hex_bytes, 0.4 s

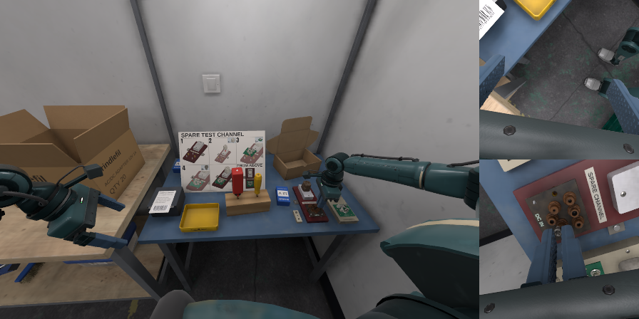R 333 537 426, 0 100 -1, 11 1 99, 8. L -306 370 232, 38 89 24, 53 0 -85, 110. Camera 1413, 0 59 81, 100 0 0

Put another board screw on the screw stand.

B4166292D800800800FFF800800800800800800000
